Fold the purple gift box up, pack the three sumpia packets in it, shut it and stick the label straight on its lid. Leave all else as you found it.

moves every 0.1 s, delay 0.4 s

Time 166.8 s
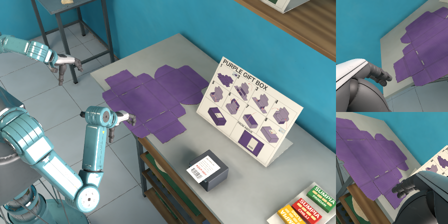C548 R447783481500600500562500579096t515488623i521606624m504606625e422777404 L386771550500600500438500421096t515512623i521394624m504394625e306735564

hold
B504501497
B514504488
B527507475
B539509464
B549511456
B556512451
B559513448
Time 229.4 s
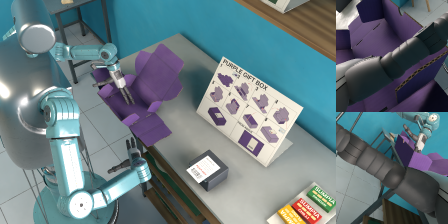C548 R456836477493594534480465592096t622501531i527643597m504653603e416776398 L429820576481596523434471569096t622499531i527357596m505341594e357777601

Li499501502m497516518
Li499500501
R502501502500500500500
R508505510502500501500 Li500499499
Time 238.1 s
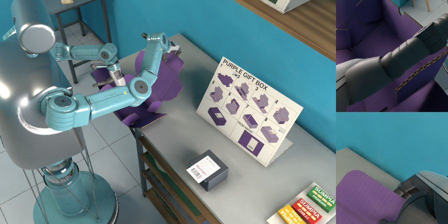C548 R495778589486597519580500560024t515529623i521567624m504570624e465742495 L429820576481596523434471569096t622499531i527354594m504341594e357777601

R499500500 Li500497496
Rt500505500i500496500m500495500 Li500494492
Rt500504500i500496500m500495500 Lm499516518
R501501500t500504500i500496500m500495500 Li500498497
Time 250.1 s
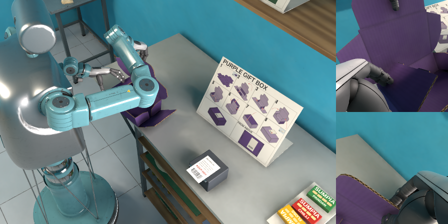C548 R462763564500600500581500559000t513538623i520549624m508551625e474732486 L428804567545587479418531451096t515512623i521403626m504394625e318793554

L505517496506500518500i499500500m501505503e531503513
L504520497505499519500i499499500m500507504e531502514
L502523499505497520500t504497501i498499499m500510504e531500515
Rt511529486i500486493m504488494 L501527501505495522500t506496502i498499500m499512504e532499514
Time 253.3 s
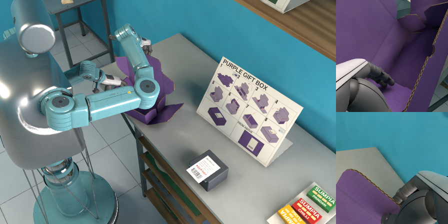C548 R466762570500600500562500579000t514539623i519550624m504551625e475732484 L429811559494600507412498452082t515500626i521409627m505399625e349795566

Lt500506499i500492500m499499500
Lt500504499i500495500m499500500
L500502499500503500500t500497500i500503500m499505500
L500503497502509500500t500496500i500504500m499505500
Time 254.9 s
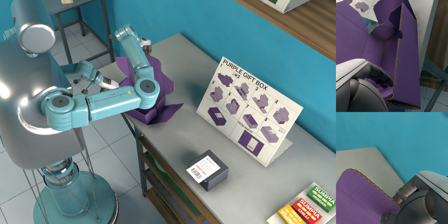C548 R466762570500600500562500579000t515539623i519550624m506551625e475732484 L426815561499599517400500497073t515494624i521411625m504400625e341791581

L503502505500515500500t500496500i500499500
L503501505500515500500
L504501504500515501500t500497500
L504501504500515501500
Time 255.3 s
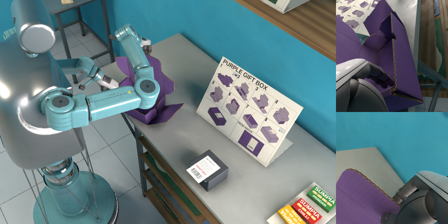C548 R466762570500600500562500579000t515539623i519550624m506551625e475732484 L427815562504599517402500520068t515488624i521410625m504401625e339787589

L503502503500512500500t500498500
Lt500498500
L500502501500502500500
hold
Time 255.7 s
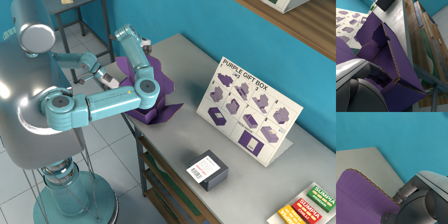C548 R466762570500600500562500579000t515539623i519550624m506551625e475732484 L428815564507598516409500541065t515484624i521408625m504401625e340782596

Lt500499500
L501501501
L501501501500501501500t499503500m500501500
Lt500497500i500506501m500503501
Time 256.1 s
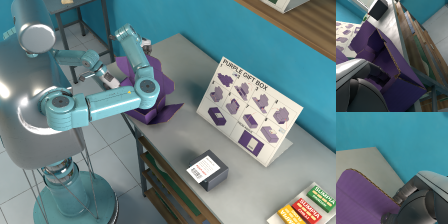C548 R466762570500600500562500579000t515539623i519550624m506551625e475732484 L429815565509598515414500551063t516482624i521408625m504401625e340780599

L500502501
L500502501500501500500
Lt500497500m500502500
Li500503500
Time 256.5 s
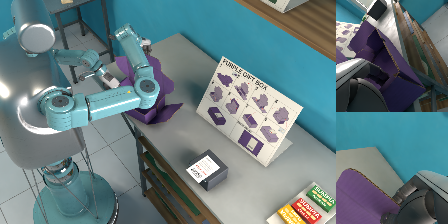C548 R466762570500600500562500579000t515539623i519550624m506551625e475732484 L429815565509599515415500552063t515483624i521408625m504401625e340780599

L501501501m500502500
L501501501500501500500t500498500i500504500m500502500
Li500504500
L500501501t500498500i500504500m500502500
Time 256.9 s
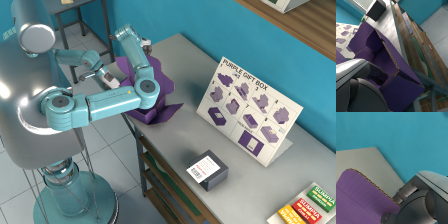C548 R466762570500600500562500579000t515539623i519550624m506551625e475732484 L429816565509598515415500553056t516478624i521412626m504404626e340780600

L500502501500501500500t500498500i500505500
Lt500498500m500502500
Lt500498499
Rt512529485i500484492 Lt500498499i500505499m500502499
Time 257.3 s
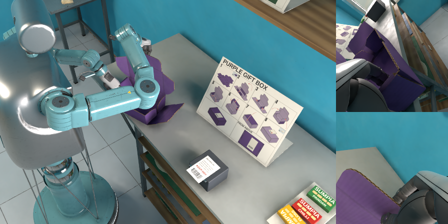C548 R466762570500600500562500579000t515539623i519550624m506551625e475732484 L429816565509598515416500554053t516477624i521413626m504406626e340780600

L501501501500501500500t500498499
Ri500485493 Lm500502500
Ri498488494 L500501502t500498500i500504500m500502500
L500501502500501501500
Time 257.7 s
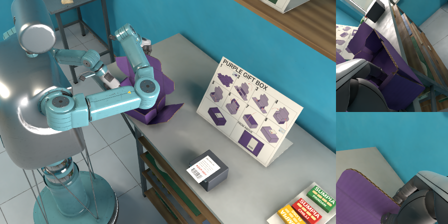C548 R466762570500600500562500579000t515539623i519550624m506551625e475732484 L429816565510598514416500554048t516475624i521414626m505408626e340779600

Ri500484492 Li500504500
L500501501t500499500i500504500m500501500
Ri499486493 Lt500499500i500504500m500502500
Ri498487494 L500501501500501500500t499499500i500504500
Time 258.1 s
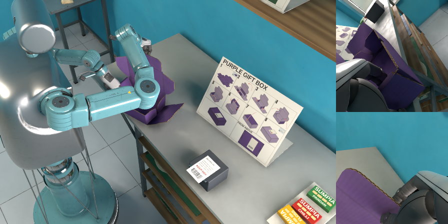C548 R466762570500600500562500579000t516539623i520550624m506551625e475732484 L429816566510598514417500555043t516472623i521417625m505411625e340779600

Ri499485493 Lt499498500i500504500
Ri500483492 L501501501i500505500
Ri499486493 L500502502500501500500m500501500
Lt500499500m500502500
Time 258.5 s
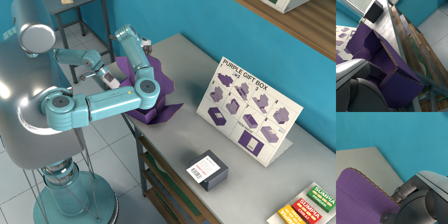C548 R467762570500600500562500579000t516539623i521550624m506551625e475732483 L429817566509599514417500556041t516471623i521418625m505412625e340779600

Ri500484492 Lt500498500i500504500
Ri501481490 Lt500497499i500505499m500502500
L501501501500501500500t500496499i500506499m500502500
Ri500484492 Lt500496499i500506499m500502500
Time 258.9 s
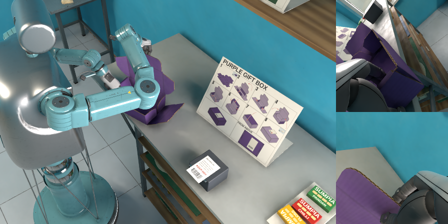C548 R466762570500600500562500579000t516539623i518550624m506551625e475732484 L429817566510598514418500557038t515469623i521420625m505413625e340779601

Ri498487493 Lt501496499i500506500m500502500
Lt501495499i499506500m500503500
Ri499485492 L500500501t501495499i499507500m500503500
Ri502481491 Lt500494499i499508499m500503500
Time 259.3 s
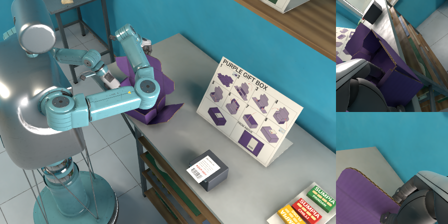C548 R467762570500600499562500579000t517539623i522550624m506551625e475732483 L429817566510598514419500558032t515466623i521423625m505416625e340779601

Ri500483492 Lt500493498i500508498m500503499
Ri498487494 Lt500491497i500508498m500504499
Lt501490497m500504500
Lt501489496i500507499m500503500
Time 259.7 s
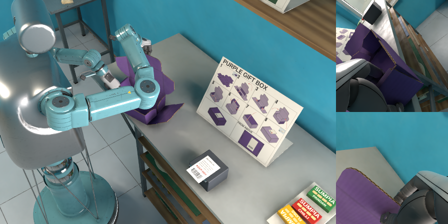C548 R467763570500600499562500579000t517539623i519551624m506551625e475732484 L429817566510598514419500558026t516463622i521426625m505418625e340778601

Lt501488496i500508499m500503500
Lt501486495i500510498m500503499
Lt501485495i500511498
Lt501484494i500512497m500503500
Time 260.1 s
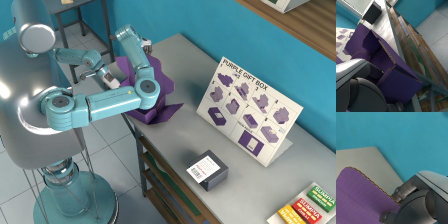C548 R467763570500600499562500578000t518539623i522550624m506551625e475732483 L429817566510598514419500558020t516461622i521429625m505423624e340778601

Lt501483493i499513497
Lt501482493i499513497m500503500
Lt501481492i499514496m500503499
Lt502480491i500514496m500503499
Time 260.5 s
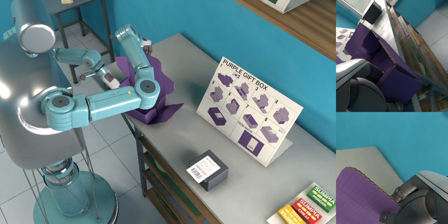C548 R467763570500600499562500578000t518539623i522550624m506551625e475732483 L429817567510598514419500558017t516460622i521430625m505426624e340778601

Lt502480491i500514496m500503499
Lt502480491i500513496
Lt502480491i499513496m500502500
Lt502479490i499514495m500502500
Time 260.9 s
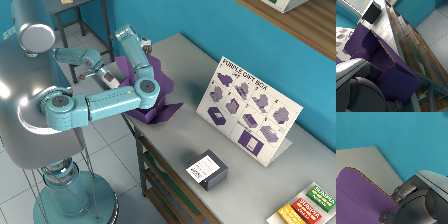C548 R467763570500600499562500578000t518539623i522550624m506552625e475732483 L429817567510598514418499558010t516457622i521434624m505430623e340778601

Lt502478489i499516495m500503500
Lt502477488i499518494m500503499
Lt502476487m500503499
Rt508525488i498489495 Lt502475487i499520493m500503499
